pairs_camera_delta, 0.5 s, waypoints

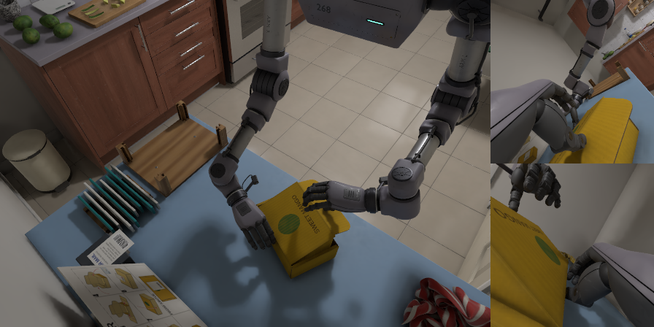R 69 223 974, 46 85 27, 28 15 -95, 13, tips 15 33 125, 22 61 125, 5 60 126, -12 61 121, -31 62 110. L 205 109 935, -51 42 75, 82 51 26, 54, tips 16 -15 124, 24 -84 126, 5 -84 125, -14 -86 122, -36 -85 109. Base. Camera 963, -6 -63 -78

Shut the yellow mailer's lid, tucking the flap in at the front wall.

R: position x=+0 y=+0 z=+0 grip=+1 thumb thumb_x=+0 thumb_y=+0 thumb_z=+0 index index_x=+0 index_y=+0 index_z=+0 middle middle_x=+0 middle_y=+1 middle_z=-1 ring ring_x=+0 ring_y=+1 ring_z=+1 little little_x=+0 little_y=+0 little_z=+0 | L: position x=-17 y=+13 z=+2 rotation rx=+0.4 ry=-1.6 rz=+2.1 grip=+14 thumb thumb_x=-2 thumb_y=+13 thumb_z=+0 index index_x=+0 index_y=+0 index_z=-1 middle middle_x=+0 middle_y=+0 middle_z=+1 ring ring_x=+0 ring_y=+1 ring_z=+0 little little_x=+0 little_y=+1 little_z=+0 | base forward=+0 left=+0 turn_left=+0.0
